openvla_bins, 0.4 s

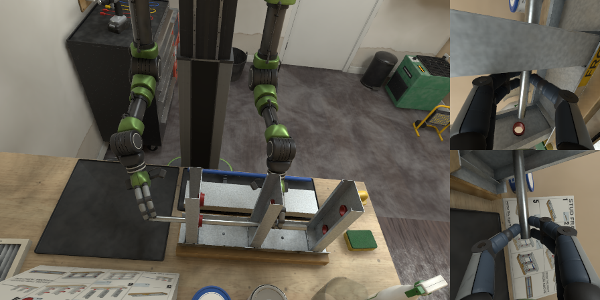R -227 200 818, 37 87 -33, 8 -39 -92, 11, tips 0 -15 145, 12 13 146, -12 14 146. L 157 231 841, -6 95 -31, -9 30 95, 12, tips 0 15 145, 12 -13 146, -12 -13 147. Base. Camera 1801, 10 -64 -76

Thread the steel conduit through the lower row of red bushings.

153 130 131 128 128 128 0 128 128 128 128 128 128 128 128 128 153 131 128 128 129 129 0 128 128 128 128 128 128 128 128 128 128 128 128
